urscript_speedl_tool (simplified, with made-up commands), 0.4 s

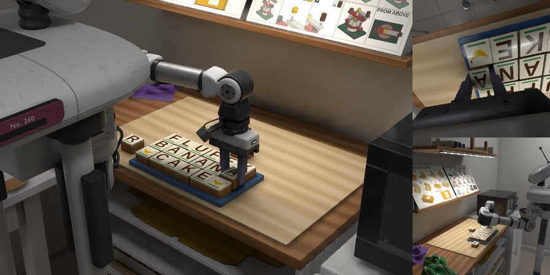R 61 727 1234, 0 100 -1, -75 1 66, 37. Base. Camera 1624, 0 45 89, 100 0 0

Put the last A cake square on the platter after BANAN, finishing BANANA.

speedl(in_tool([-0.001, 0.004, 0.024, -0.02, 0.00, 0.00]), a=5)
rq_move(174)
set_base([0.000, 0.000, 0.000])
